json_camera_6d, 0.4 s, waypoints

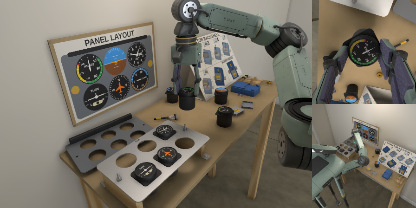R 105 -53 705, 8 89 45, -88 -15 46, 53. Base. Camera 459, -7 -89 -45
{"arm": {"position": [0.105, -0.053, 0.705], "rotation": [-0.475, 0.436, -0.765, -0.876, -0.152, 0.457], "gripper": 0.053}, "base": [0.000, 0.000, 0.000]}

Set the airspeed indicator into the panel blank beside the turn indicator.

{"arm": {"position": [-0.005, 0.008, 0.602], "rotation": [-0.804, 0.321, -0.501, -0.590, -0.322, 0.741], "gripper": 0.044}, "base": [0.000, 0.000, 0.000]}
